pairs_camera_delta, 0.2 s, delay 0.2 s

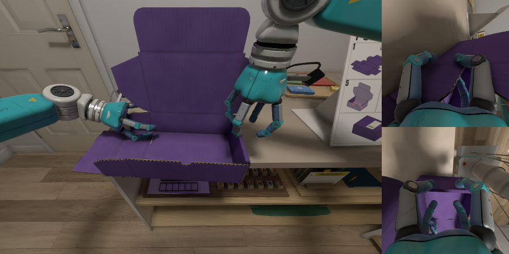R 123 -5 304, -1 76 66, -70 46 -54, 53, tips 0 -33 123, 33 0 123, 0 33 124, -34 0 124. L -119 -8 413, 91 25 34, 31 -94 -16, 46, tips 0 30 123, 30 0 123, 0 -29 123, -30 0 123. Base. Head 0 41. Camera 306, 0 -75 -66

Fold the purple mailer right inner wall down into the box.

R: position x=-64 y=+5 z=+8 rotation rx=-0.1 ry=+3.1 rz=+2.8 thumb thumb_x=+0 thumb_y=+0 thumb_z=+0 index index_x=+0 index_y=+0 index_z=+0 middle middle_x=+0 middle_y=+0 middle_z=-1 ring ring_x=+0 ring_y=+0 ring_z=-1 | L: position x=-1 y=+9 z=+4 rotation rx=-0.2 ry=+0.3 rz=-0.1 grip=+23 thumb thumb_x=+0 thumb_y=+0 thumb_z=+0 index index_x=+0 index_y=+0 index_z=+0 middle middle_x=+0 middle_y=-24 middle_z=+0 ring ring_x=+0 ring_y=+0 ring_z=+0 | base forward=+0 left=+0 turn_left=+0.0
